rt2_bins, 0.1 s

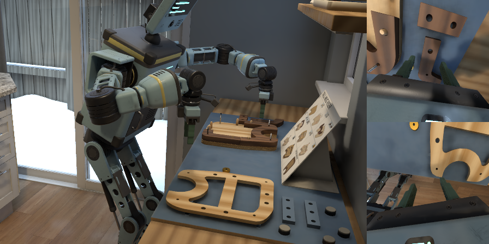R 407 -327 155, 0 0 -100, 52 -85 0, 60. L 536 362 73, 0 0 -100, -16 99 0, 64. Base. Camera 844 -1481 638, -35 88 -33, 92 39 5

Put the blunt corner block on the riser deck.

0 128 128 128 128 128 128 115 127 128 119 127 127 129 107 128 128 128
